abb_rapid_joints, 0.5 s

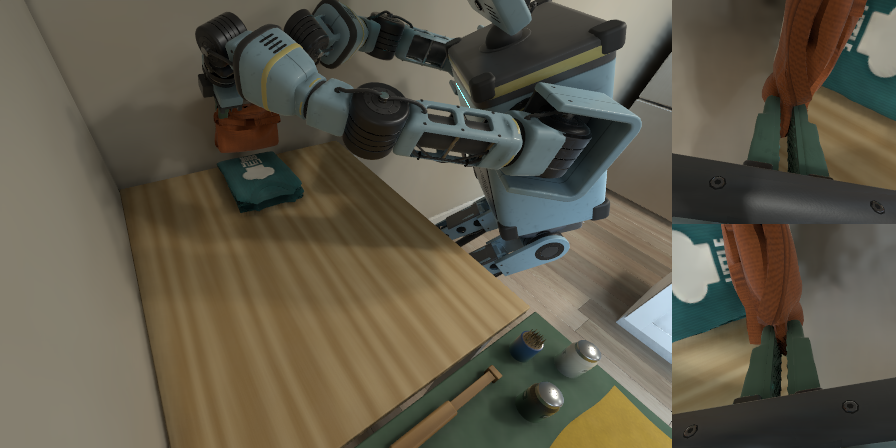R joints 132 -11 -89 51 -114 101 18, 643 31 210, 44 -34 -83, 51 -66 54, 7. L joints 124 14 -71 40 92 -76 -116, 753 109 210, 33 -44 -84, -52 66 -55, 8. Torso joints 352. Base. Camera 439 807 536, 1 -73 -68, -99 -9 8
T_ROB_R: MoveAbsJ [132.4,-11.5,-89.4,51.1,-113.9,100.8,18.0], vmax, fine, tool0;
T_ROB_R: g_MoveTo 6.8;
T_ROB_L: MoveAbsJ [124.0,13.5,-70.7,40.3,91.8,-75.6,-116.5], vmax, fine, tool0;
T_ROB_L: g_MoveTo 7.8;
Set_torso [352.2];
Set_base [0.0,0.0,0.0];

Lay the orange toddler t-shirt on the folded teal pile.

T_ROB_R: MoveAbsJ [129.7,-13.0,-90.1,49.1,-114.4,98.8,19.6], vmax, fine, tool0;
T_ROB_R: g_MoveTo 4.0;
T_ROB_L: MoveAbsJ [121.8,13.6,-70.7,39.4,91.0,-75.1,-119.2], vmax, fine, tool0;
T_ROB_L: g_MoveTo 4.4;
Set_base [-0.1,0.0,0.0];
